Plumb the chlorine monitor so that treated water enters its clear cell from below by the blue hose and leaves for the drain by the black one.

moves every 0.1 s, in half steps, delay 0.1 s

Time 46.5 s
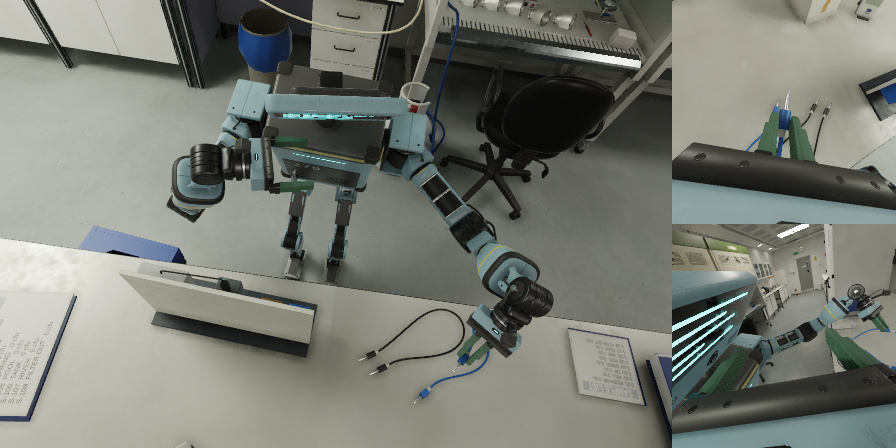C558 R504663387598508517516503401110e420726400 L596728297458580457429501570016e623727385

L395500517501496502500
L395500517501496502500
L396502517500496500500
L396500517500496500500
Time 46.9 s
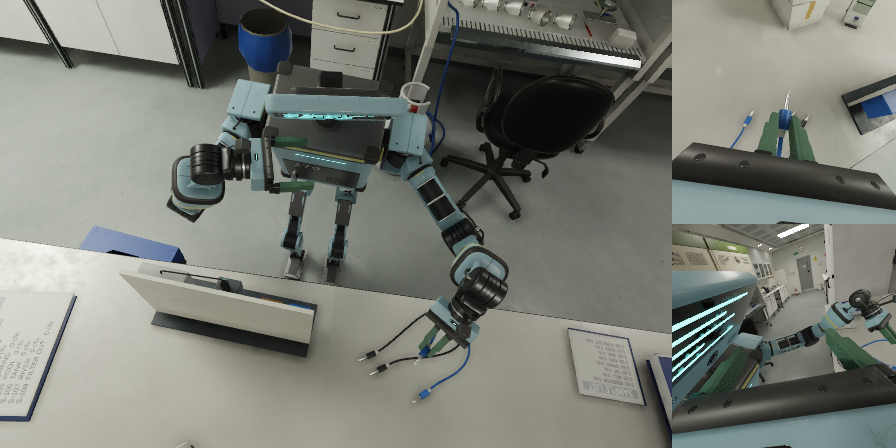C558 R504663387598508517516503401110e420726400 L575728300459579455427500568016e619731383

L396502521500494500500
L398504529501494502500e458518483
L407510542501492502500
L416516556500488500500
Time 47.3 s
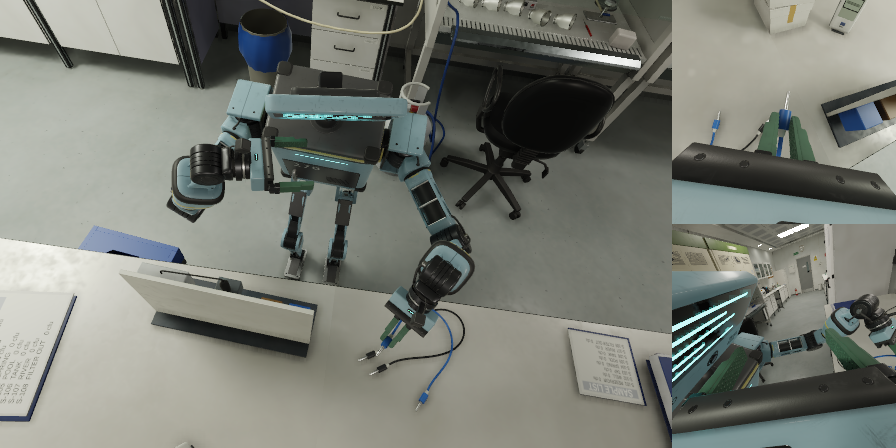C558 R504663387598508517516503401110e420726399 L552728306460579454424500565016e610734379

L427520568500486500500
L437524579502486499500
L444526584502484499500e492518502
L447526585503484501500e504496500
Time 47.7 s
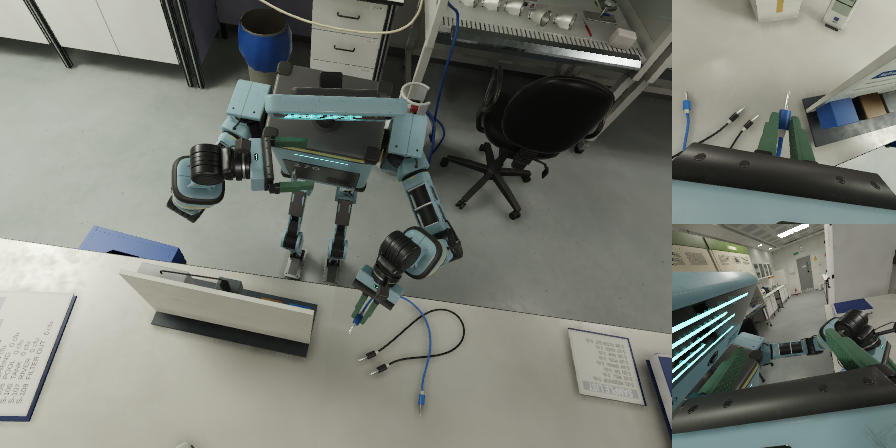C558 R504663387598508517516503401110e420726399 L537733322466579449417500556016e606740379

L448530583503482501500e503484496
L446534579502482499500e491478491
L437540570500480500500e477470485
L431548559501476502500e461464480
